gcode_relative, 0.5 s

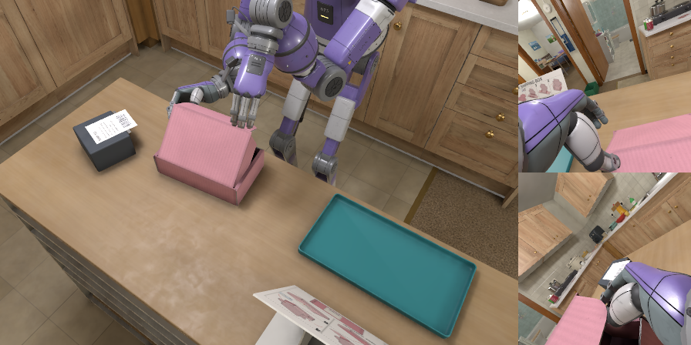R 558 -128 111, 94 30 -14, 29 -95 -5, 0, tips 15 40 125, 21 54 125, 4 55 126, -12 57 121. L 534 61 219, 12 -11 -99, -91 -42 -6, 53, tips 15 -12 125, 21 -81 125, 4 -81 126, -12 -82 121. Base. Camera 1065 487 864, -50 -36 -79, -58 82 0

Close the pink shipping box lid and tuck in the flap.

T2 G91 G1 X3.8 Y-14.6 Z-11.5 A2.6 B3.5 C-10.7 S53.5
